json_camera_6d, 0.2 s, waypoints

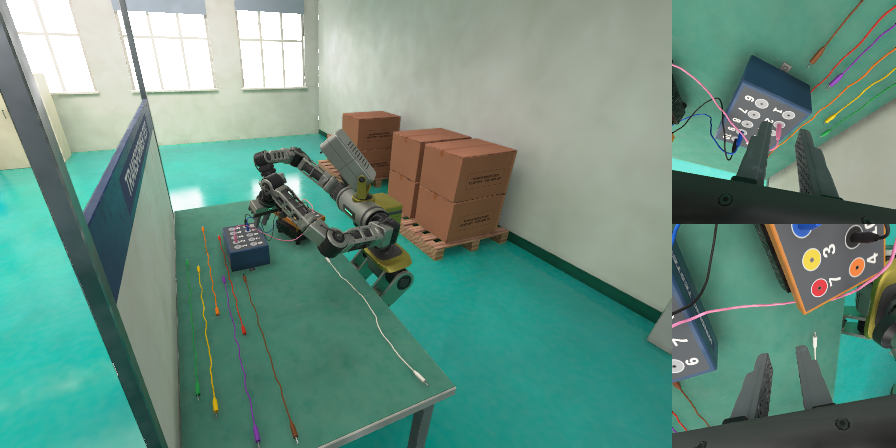R -250 -101 1528, 33 88 35, 83 -45 33, 24. L -292 -4 1296, -35 64 68, -74 25 -63, 24. Base. Camera 858, 2 -89 -46
{"right": {"position": [-0.250, -0.101, 1.528], "rotation": [-0.443, -0.178, 0.879, 0.832, -0.446, 0.329], "gripper": 0.024}, "left": {"position": [-0.292, -0.004, 1.296], "rotation": [0.575, 0.723, -0.383, -0.737, 0.255, -0.626], "gripper": 0.024}, "base": [0.000, 0.000, 0.000]}

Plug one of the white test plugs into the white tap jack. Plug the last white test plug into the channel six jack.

{"right": {"position": [-0.196, -0.010, 1.478], "rotation": [-0.291, -0.634, 0.716, 0.940, -0.327, 0.092], "gripper": 0.024}, "left": {"position": [-0.165, 0.059, 1.208], "rotation": [0.584, 0.568, -0.580, -0.777, 0.184, -0.601], "gripper": 0.024}, "base": [0.000, 0.000, 0.000]}
